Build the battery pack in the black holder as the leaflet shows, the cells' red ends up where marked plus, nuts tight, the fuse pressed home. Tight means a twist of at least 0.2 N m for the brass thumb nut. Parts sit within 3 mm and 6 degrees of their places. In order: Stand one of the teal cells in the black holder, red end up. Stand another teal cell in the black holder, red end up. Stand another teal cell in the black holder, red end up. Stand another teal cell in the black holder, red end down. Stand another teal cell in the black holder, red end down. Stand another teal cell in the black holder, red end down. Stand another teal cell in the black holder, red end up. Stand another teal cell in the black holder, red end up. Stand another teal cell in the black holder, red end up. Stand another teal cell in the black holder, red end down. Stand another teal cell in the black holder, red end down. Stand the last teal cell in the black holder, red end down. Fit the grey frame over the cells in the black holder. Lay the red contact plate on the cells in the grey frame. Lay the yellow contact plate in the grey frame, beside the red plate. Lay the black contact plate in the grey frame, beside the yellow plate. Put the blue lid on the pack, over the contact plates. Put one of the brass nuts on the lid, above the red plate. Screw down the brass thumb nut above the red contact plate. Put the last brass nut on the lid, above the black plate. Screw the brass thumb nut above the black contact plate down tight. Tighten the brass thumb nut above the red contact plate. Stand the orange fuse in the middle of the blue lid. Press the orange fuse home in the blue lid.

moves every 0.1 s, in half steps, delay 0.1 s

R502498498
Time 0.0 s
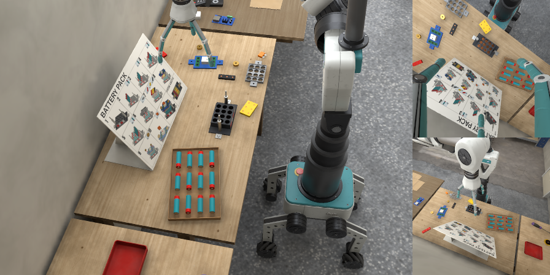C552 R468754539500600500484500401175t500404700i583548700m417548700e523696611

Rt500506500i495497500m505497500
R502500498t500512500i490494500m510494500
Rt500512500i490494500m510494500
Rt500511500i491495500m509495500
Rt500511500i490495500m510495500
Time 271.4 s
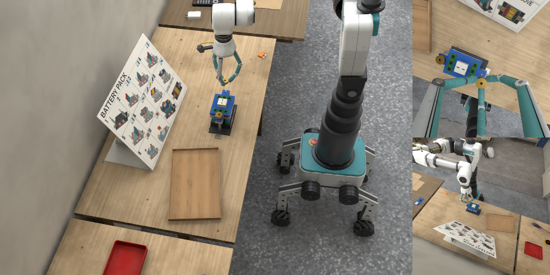C552 R497806556500600500534500594021t500484699i515509699m485509699e526728643

hold
R502518498500494500500e498506498
R504538498502488500500
R504550498502484498500
R504550498502484498500
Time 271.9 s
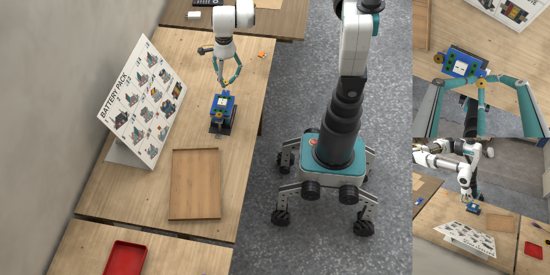C552 R497810556500600500531500595021t500484699i515509699m485509699e526729643

R502540498
R502530498
R502522498
R502516498
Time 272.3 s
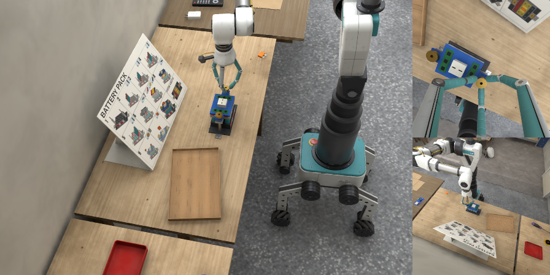C552 R498816556501600501525499597021t500484699i515509699m485509699e525733642

hold
hold
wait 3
R502500498498502500500
R502500498498508502500t500504499i494496498m505496498
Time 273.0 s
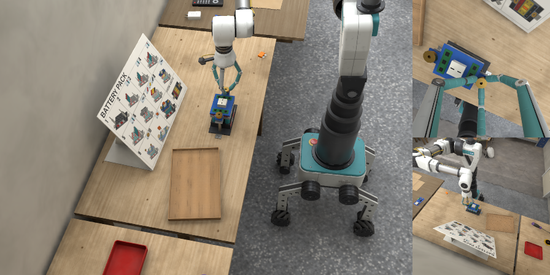C552 R497818556500600501525499597021t500484699i515509699m485509699e525734642

R502498498498532502500
R502498498500560500500i495496498e502488498
R502498498500596500500i494497498m504495498
R502498498500626500500t500503499
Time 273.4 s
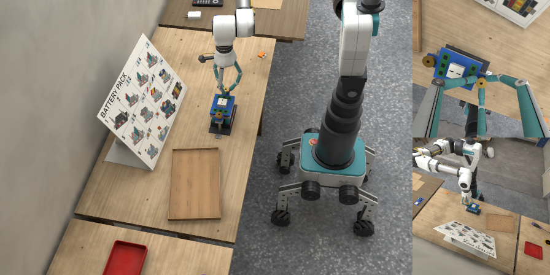C552 R498818556500600500539500592021t500484699i515508699m486509699e525734643

R502500498500644500500m503495499e504478496
R502500498500652500500i494498498
R500498498500656500500m503496499
R500498498500656500500i495498499e506474496
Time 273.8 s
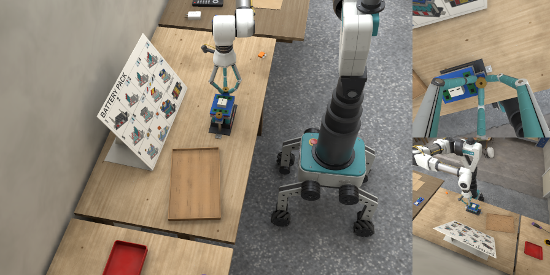C552 R498818556500600500586500551022t500483699i515508699m485509699e525730642

R502498498500658500500
R502498498500658500500
R502500498500658500500e505472490
R502500498500656500500
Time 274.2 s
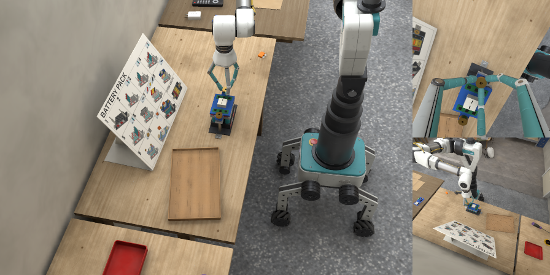C552 R498818556500600500590500456022t500483699i515508699m485509699e526726641

R502498498500656500500e509464489
R502498498500658500500
R502498498500658500500e509464483
R502498498500658498500
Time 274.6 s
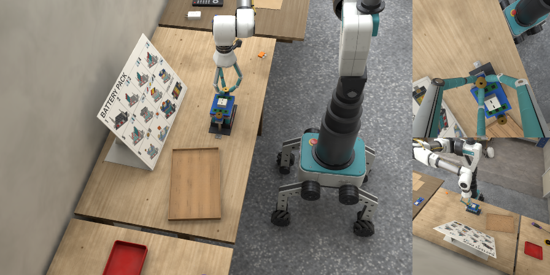C552 R498818556500600500524500403022t500483699i515508699m485509699e528721639

R502498498500656500500e513460485
R502500498500656500500
R502498498500656500500e514458479
R502498498500658500500
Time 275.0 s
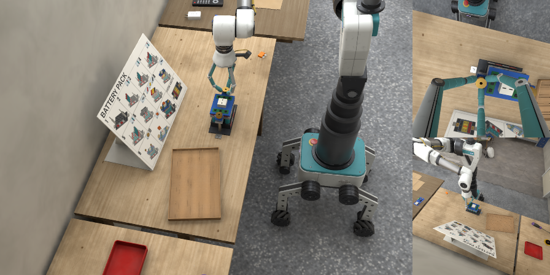C552 R498818556500600500441500420022t500483699i515508699m485509699e529714636

R504498498500658500500e518454473
R504498498500658500500
R502498498500658500500e521450462
R502498498500658500500
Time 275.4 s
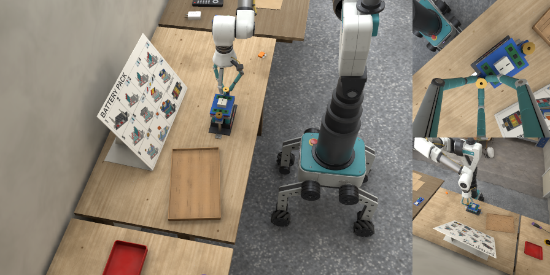C552 R498818556500600500400500495022t500483699i515509699m485509699e532707632

R502498496500656500500i495498498m504494498e527448454
R502498496500654500500
R502498498500642500500
R502498498500622500500e525462454
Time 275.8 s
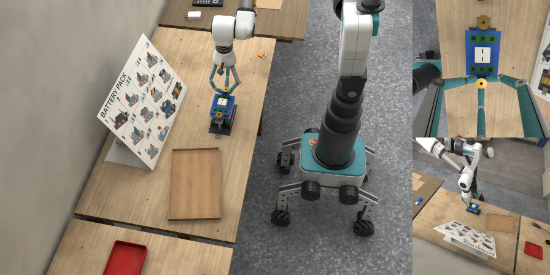C552 R498818556500600500432500573022t500484699i515509699m485509699e536699625

R502498498500582500500
hold
hold
hold
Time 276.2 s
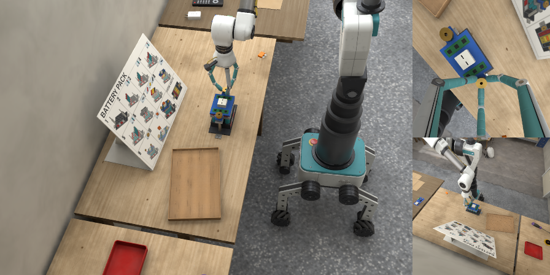C552 R498818556500600500480500598022t500484699i515509699m485509699e540693619

hold
hold
Rt500501500i497499499m502498499
R502498496500492502500t500499500i500499500m500499500
R502498496500468502500i501500500m499500500
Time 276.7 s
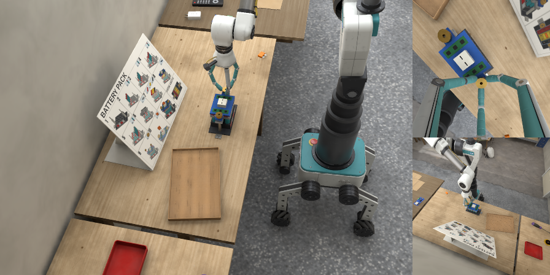C552 R497818556500600500481500598022t500483699i515509699m485509699e540693619

R502498496500440500500t500498500i501501500m498501500
R502498498500404500500i501501500
R502500500502374500500e472546548
R502498500500356500500t500499500
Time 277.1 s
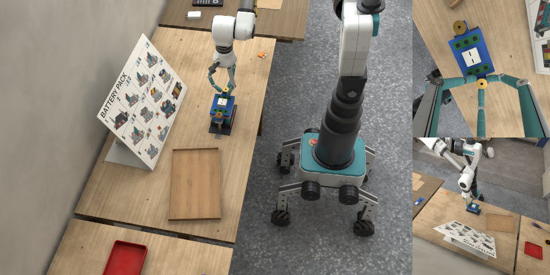C552 R498818556500600500447500585026t500481699i517510699m483510699e538696622

R502498500500348500500t500499500i501500500e471554546
R502498500500346500500t500499500
R502498500500344502500e477552538
R502498498500344500500t500499500
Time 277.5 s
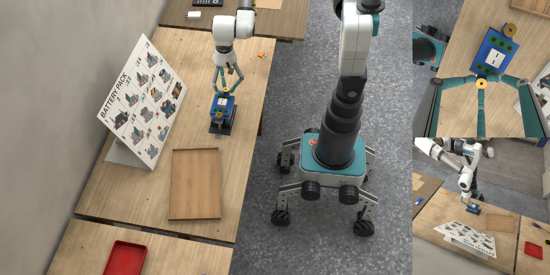C552 R498818556500600500401500517028t500480699i518510699m482510699e533704630

R502498498500344500500e480550530
R500500498500344500500
R500498498500342500500e486542523
R502498498500342500500
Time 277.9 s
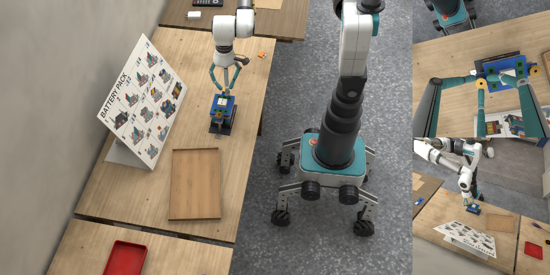C552 R498818556500600500424500435028t500479699i518510699m482510699e530712636

R500498498500344500500e487542519
R502500498500344500500
R500498498500344502500e489538513
R502500498500342502500
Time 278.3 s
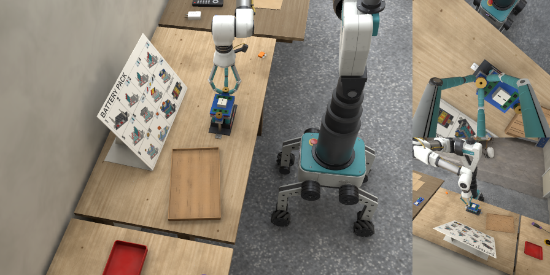C552 R498818556501600500502500400028t500479699i518510699m482510699e528719639

R500498498500342500500e491536511
R502498498500342500500
R502498498500344500500e492532507
R502498496500344500500
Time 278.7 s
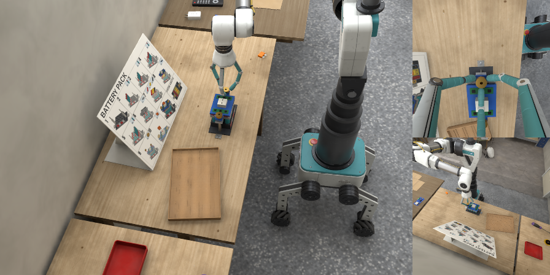C552 R497818556501600500578499438028t500479699i518510699m482510699e526725641

R502498496500344502500e494526504
R502500496500342502500
R500498498500342502500e496522506
R502498498500342500500
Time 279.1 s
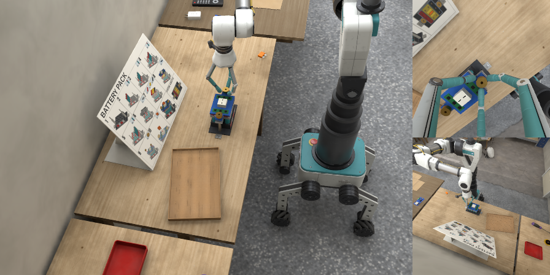C552 R497818556500600500598500521028t500479699i518510699m482510699e525730642

R504498498500346500500
R504498498500360500500e496522504
R502500498500380500500t500502500i498499500m502499500
R502498498500420500500t500501500
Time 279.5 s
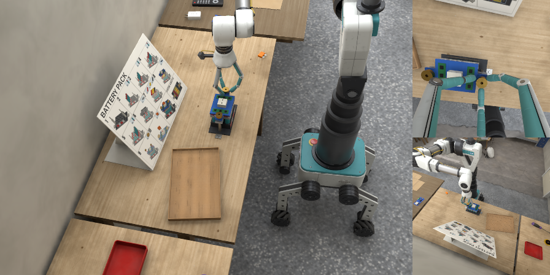C552 R498818556500600500558500582028t500479699i518510699m482510699e525734643

R502498498500464500500t500503499i495497498m505497498
R502498498500514500500t500503499
R502498498500556500500i495497499m504498499e502490500
R502498498500596502500t500502500
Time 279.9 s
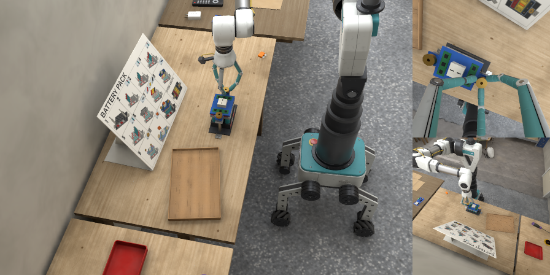C552 R498818556500600500535500594023t500482698i516509699m485509698e525735643

R502498498500626500500
R502498498500644500500i495500499m503496499e504478496
R500498498500652500500
R502498498502656500500i494500498m502496499
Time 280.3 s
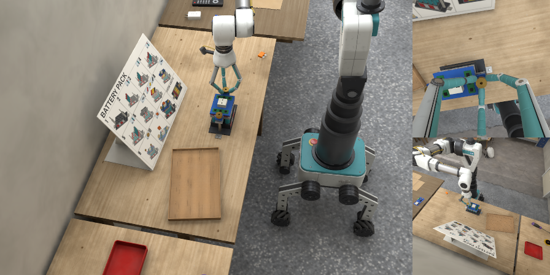C552 R497818556500600500586500551022t500483699i516508699m486509699e525732643

R502498498502656500500e503478492
R502498498500658500500e505472492
R502498498500658500500i495501499m503497499
R502498498500658500500e506470494
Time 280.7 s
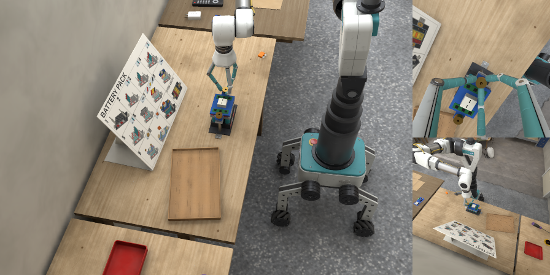C552 R497818556500600500594500466022t500483699i516508699m485508699e526728641

R502498498500656500500
R502498498500656500500e507468489
R502498498500656500500i497498499
R502498498500658500500i497497499e509464485
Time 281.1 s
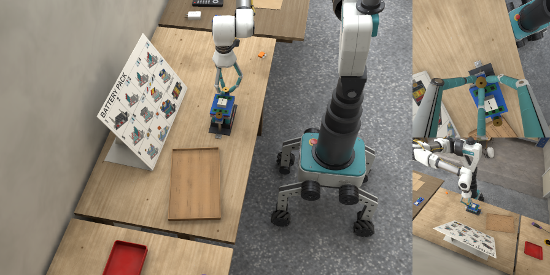C552 R498818556500600500534500406022t500482699i514510699m486509699e527723640

R502498498500658500500i498497499
R502498498500658500500m502496499e511464485
R504498500500658500500e513460481
R504498500500656500500
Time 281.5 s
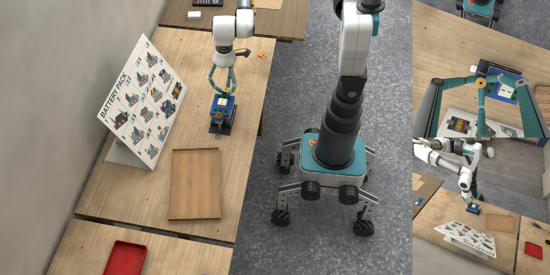C552 R497818556500600500449500414022t500482699i514509699m486509699e529717638

R504498498500656500500e514458475
R504498498500656500500m502495499
R504498498500658500500e518454469
R504498498500658500500i499499500
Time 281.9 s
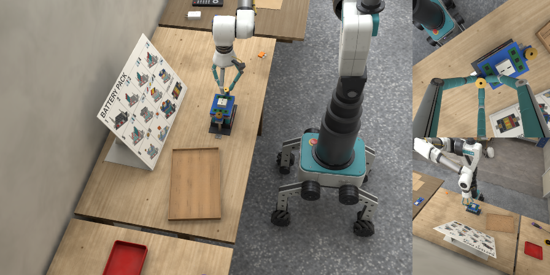C552 R497818556500600500401500484022t500482699i514509699m485509699e531710634

R504498498500658500500t500502499e523450460
R504498496500658500500
R502498496500654500500i498498499e526450452
R502498496500642500500
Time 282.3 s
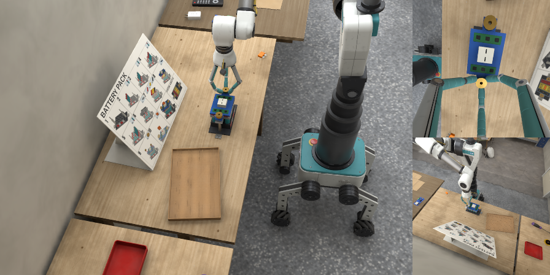C552 R497818556500600500425500566022t500483698i515509699m485509699e535701628

R502496496500620500500
R502498496500582500500
R502498496
hold
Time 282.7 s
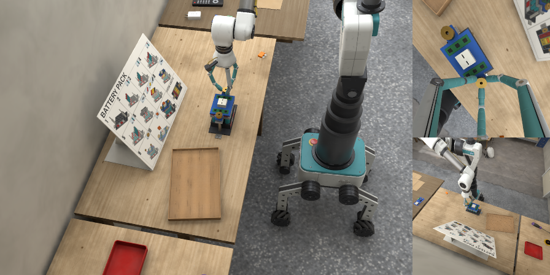C552 R497818556500600500478500597022t500483698i515509699m485509699e538695621

hold
hold
hold
R502496496500498502500t500501500i499499500m501497499
R502498496500490502500t500499500i500500501m500500501
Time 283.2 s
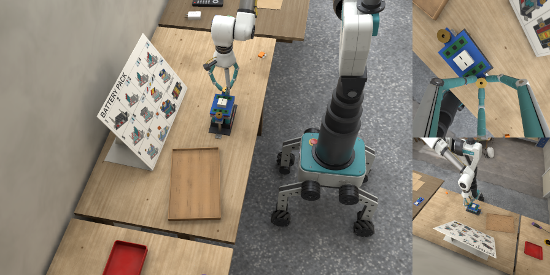C552 R497818556500600500482500598022t500483698i515509699m485509699e539694620

R504498496500468500500i501500500m499500500e495508510
R504498496500440500500t500499500m499500500
R502498498500402500500t500501500
R502498498500374500500t500501500e474546548
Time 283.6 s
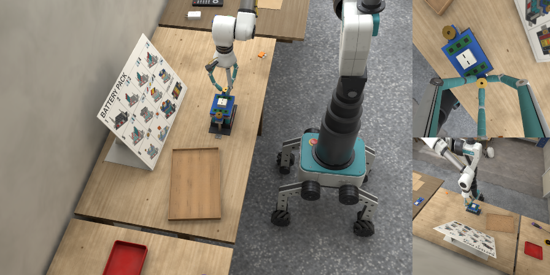C552 R498818556500600500468500595025t500482698i516511699m484510699e538695621

R502498500500356500500
R502498498500348500500e471556546
R500498498500344500500
R502498498500344500500t500499500m502500499e477552536
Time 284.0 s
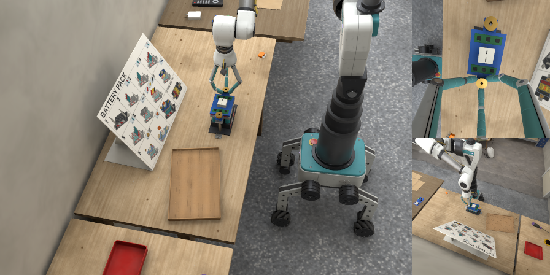C552 R498818556500600500412500548025t500483698i516510699m483510699e534703629

R500500500500344500500m501500499
R500498500500344500500e482548529
R502498498500342500500m502500500
R502498498500342500500i501501500m500500501e486544523
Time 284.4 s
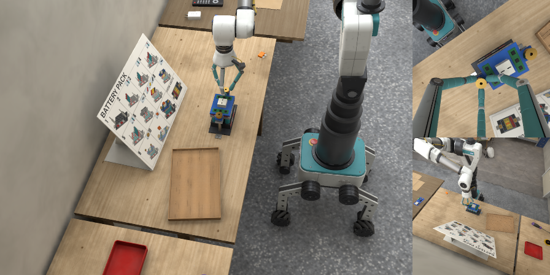C552 R498818556500600500407500463025t500482698i516510699m484510699e530711635

R502498498500344500500m499500500
R500498498500344500500e487542517
R502500498500344500500t500499500
R500498498500342502500e489538513
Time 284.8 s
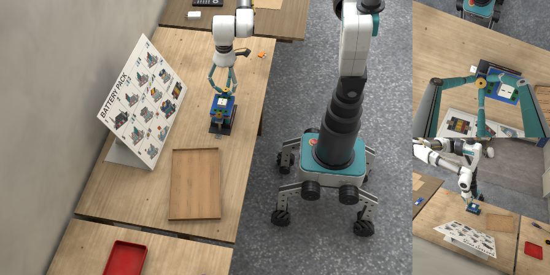C552 R498818556501600500469500405026t500481698i517510699m483510699e528718638

R500498498500342502500
R500500498500342500500e493530511
R502498496500344500500t500499501m499500501
R502500496500344500500i501500501
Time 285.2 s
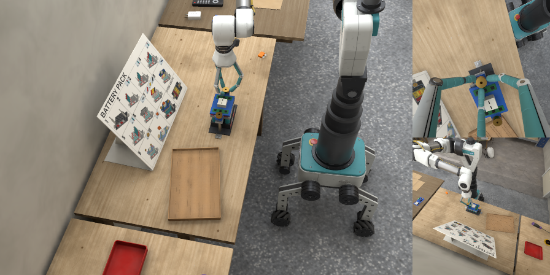C552 R497818556500600500544500410027t500481698i517510699m483510699e527724641

R502498496500344502500i501500500e492532505
R502500498500344502500
R502498498500342502500e494528506
R502498498500342500500
